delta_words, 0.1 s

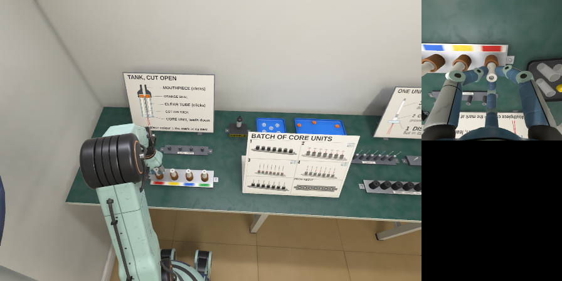R -255 916 437, 0 100 -1, -84 0 53, 14, tips 0 -16 146, 13 7 147, -12 7 146. Base. Camera 996, -1 84 54, 100 2 0

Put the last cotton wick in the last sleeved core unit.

R right 0 close 14t500505498i494497497m507497497
